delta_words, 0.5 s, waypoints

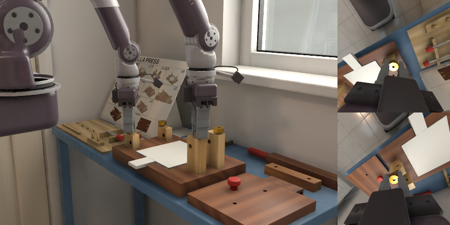R 73 264 875, 0 100 0, -24 0 97, 24. L -120 312 1091, 0 100 0, 2 0 100, 26. Base. Camera 409, 0 24 97, 100 1 0

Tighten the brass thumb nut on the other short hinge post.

R right 0 cw 46 close 24 L down 1 cw 46 close 26 B500500500
